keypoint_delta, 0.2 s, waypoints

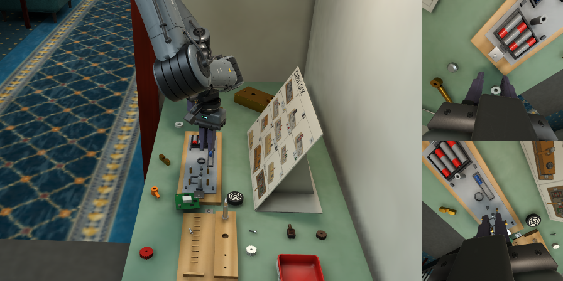R 5 735 1113, 0 100 1, 91 1 -41, 14. L -32 769 1357, -1 100 0, -81 0 -58, 37. Base. Camera 849, 1 54 84, 100 -2 0

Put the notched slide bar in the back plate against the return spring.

R495484479504500502500500494 L487514467511500503493500493 B500500500
